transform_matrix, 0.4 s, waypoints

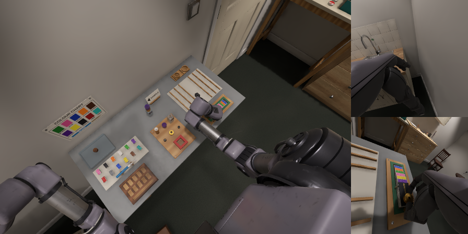R 293 -435 31, 1 -1 -100, -60 -80 0, 10, tips 13 28 108, 22 61 109, 5 45 63, -12 43 56, -28 40 51. L 509 394 335, 40 14 -91, 12 -99 -10, 96, tips 15 12 123, 26 -105 124, 5 -106 125, -16 -106 122, -40 -102 103. Base. Camera 200 -39 887, 26 -26 -93, -71 -71 0
right matrix: 0.803 -0.596 0.012 0.293 -0.596 -0.803 -0.008 -0.435 0.014 0.000 -1.000 0.031; gripper: 0.010; thumb: 0.013 0.028 0.108; index: 0.022 0.061 0.109; middle: 0.005 0.045 0.063; ring: -0.012 0.043 0.056; little: -0.028 0.040 0.051
left matrix: 0.909 0.124 0.397 0.509 0.073 -0.987 0.140 0.394 0.409 -0.099 -0.907 0.335; gripper: 0.096; thumb: 0.015 0.012 0.123; index: 0.026 -0.105 0.124; middle: 0.005 -0.106 0.125; ring: -0.016 -0.106 0.122; little: -0.040 -0.102 0.103
base: 0.000 0.000 0.000

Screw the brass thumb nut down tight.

right matrix: 0.701 -0.713 0.000 0.293 -0.713 -0.701 0.004 -0.435 -0.003 -0.003 -1.000 0.031; gripper: 0.000; thumb: 0.017 0.040 0.104; index: 0.021 0.051 0.105; little: -0.027 0.040 0.051
left matrix: 0.910 0.124 0.397 0.509 0.073 -0.987 0.140 0.394 0.409 -0.098 -0.907 0.335
